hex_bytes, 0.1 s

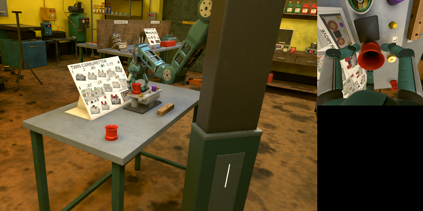R -103 420 1405, 0 100 0, 37 0 -93, 60, tips 0 -37 153, 34 20 152, -33 19 153. Base. Camera 545, 2 35 94, 100 -7 0

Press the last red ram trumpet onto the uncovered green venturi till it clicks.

8007FF78C8008008007D7800800800800800800800800800800800800
